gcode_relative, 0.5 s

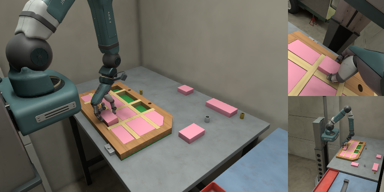R 275 14 55, 14 -21 -97, -98 13 -17, 29, tips 15 15 124, 15 74 125, 7 44 67. Base. Camera -65 -625 524, 58 66 -48, 74 -67 -5

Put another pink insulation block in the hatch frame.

G91 G1 X-6.0 Y0.3 Z-4.3 A-0.5 B2.4 C-0.1 S15.0
M100 (middle) 0.0 1.0 -0.9
